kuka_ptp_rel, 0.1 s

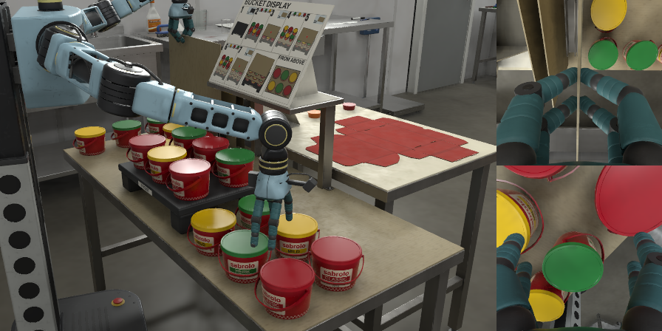R joints 67 71 -82 57 -89 75 -66, 459 -586 135, 0 0 -100, -62 -79 0, 112, tips 19 -66 131, 19 66 131, -19 66 131, -19 -66 131. L joints 87 65 -59 70 78 -115 19, 492 491 389, 1 0 -100, -96 -29 -1, 0, tips 19 6 129, 19 -6 130, -19 -6 130, -19 5 130. Torso joints 710. Base. Camera 103 -1518 675, 29 88 -37, 95 -31 -1

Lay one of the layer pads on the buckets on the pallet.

R: PTP_REL {A1 0.01, A2 -0.20, A3 0.01, A4 -0.31, A5 0.00, A6 0.03, A7 -0.11}
L: PTP_REL {A1 0.72, A2 0.07, A3 -1.03, A4 -0.01, A5 0.42, A6 0.22, A7 0.11}
